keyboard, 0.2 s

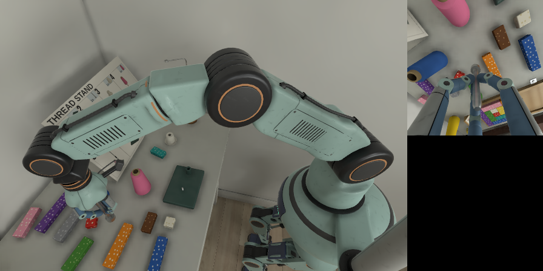R -280 551 238, 0 100 0, 28 -1 -96, 6, tips 0 -9 146, 11 6 147, -10 6 146. Base. Camera 668, 0 73 68, 100 1 0

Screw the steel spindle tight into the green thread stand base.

> d24 r15 w12 q7 x6 thumb 0 4 -2 index -4 -2 -3 middle 4 -3 -4
